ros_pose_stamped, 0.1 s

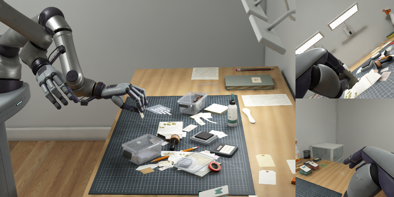R 603 -299 970, 68 -9 -73, 28 -89 37, 106, tips 16 -12 136, 28 115 137, 6 116 138, -18 116 134. L 707 -4 819, 65 9 -76, -75 -9 -65, 0, tips 19 -55 131, 24 -66 138, 5 -64 140, -15 -81 134. Camera 1325 -1566 1502, -32 88 -35, 94 33 -6
right_pose: {position: {x: 0.6026, y: -0.2991, z: 0.9700}, orientation: {x: 0.908, y: 0.200, z: 0.346, w: 0.126}}
right_gripper: {position: 0.1056}
right_thumb: {thumb_x: 0.0164, thumb_y: -0.0122, thumb_z: 0.1357}
right_index: {index_x: 0.0284, index_y: 0.1147, index_z: 0.1373}
right_middle: {middle_x: 0.0055, middle_y: 0.1158, middle_z: 0.1379}
right_ring: {ring_x: -0.0176, ring_y: 0.1158, ring_z: 0.1339}
left_pose: {position: {x: 0.7072, y: -0.0042, z: 0.8194}, orientation: {x: -0.701, y: 0.623, z: -0.227, w: 0.264}}
left_gripper: {position: 0.0000}
left_thumb: {thumb_x: 0.0190, thumb_y: -0.0553, thumb_z: 0.1313}
left_index: {index_x: 0.0237, index_y: -0.0656, index_z: 0.1378}
left_middle: {middle_x: 0.0055, middle_y: -0.0637, middle_z: 0.1401}
left_ring: {ring_x: -0.0145, ring_y: -0.0813, ring_z: 0.1338}

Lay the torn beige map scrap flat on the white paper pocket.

right_pose: {position: {x: 0.6026, y: -0.2992, z: 0.9700}, orientation: {x: 0.908, y: 0.200, z: 0.346, w: 0.127}}
left_pose: {position: {x: 0.7442, y: 0.0154, z: 0.8174}, orientation: {x: -0.693, y: 0.632, z: -0.231, w: 0.261}}
left_thumb: {thumb_x: 0.0203, thumb_y: -0.0724, thumb_z: 0.1217}
left_index: {index_x: 0.0228, index_y: -0.0542, index_z: 0.1339}
left_middle: {middle_x: 0.0055, middle_y: -0.0580, middle_z: 0.1372}
left_ring: {ring_x: -0.0149, ring_y: -0.0812, ring_z: 0.1337}
